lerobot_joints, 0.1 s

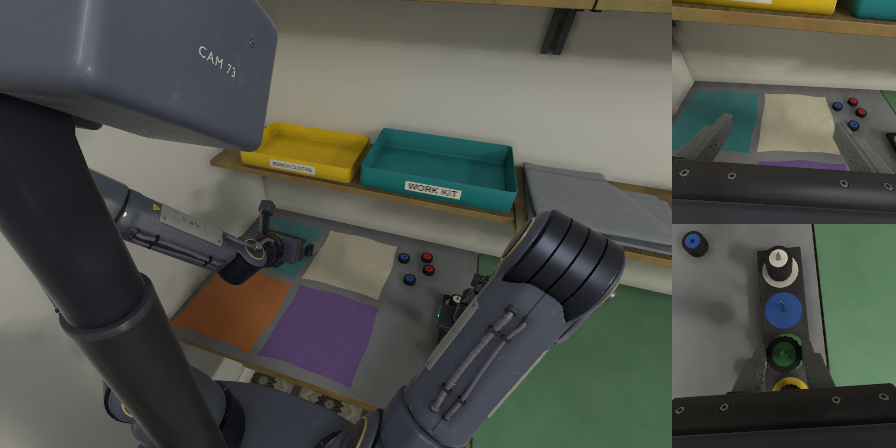R joints 6 27 -13 122 -103 3 82, 467 -305 86, 47 0 -88, -1 -100 0, 37. L joints -35 10 -4 138 -126 41 130, 452 104 283, 90 -6 -44, -7 -100 0, 110. Torso joints 468. Base. Camera -117 -180 819, 74 24 -62, 32 -95 1
{"right_j1.pos": 6.5, "right_j2.pos": 26.6, "right_j3.pos": -13.1, "right_j4.pos": 121.6, "right_j5.pos": -103.4, "right_j6.pos": 3.4, "right_j7.pos": 81.5, "right_grip.pos": 34, "left_j1.pos": -34.6, "left_j2.pos": 9.8, "left_j3.pos": -4.3, "left_j4.pos": 138.4, "left_j5.pos": -126.3, "left_j6.pos": 40.8, "left_j7.pos": 130.3, "left_grip.pos": 100, "t1.pos": 467.6, "forward.pos": 0.0, "left.pos": 0.0, "turn_left.pos": 0.0}

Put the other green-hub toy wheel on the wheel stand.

{"right_j1.pos": 7.2, "right_j2.pos": 26.7, "right_j3.pos": -12.4, "right_j4.pos": 121.5, "right_j5.pos": -103.8, "right_j6.pos": 3.6, "right_j7.pos": 81.7, "right_grip.pos": 25, "left_j1.pos": -34.6, "left_j2.pos": 9.8, "left_j3.pos": -4.3, "left_j4.pos": 138.4, "left_j5.pos": -126.3, "left_j6.pos": 40.8, "left_j7.pos": 130.3, "left_grip.pos": 100, "t1.pos": 467.6, "forward.pos": 0.0, "left.pos": 0.0, "turn_left.pos": 0.0}
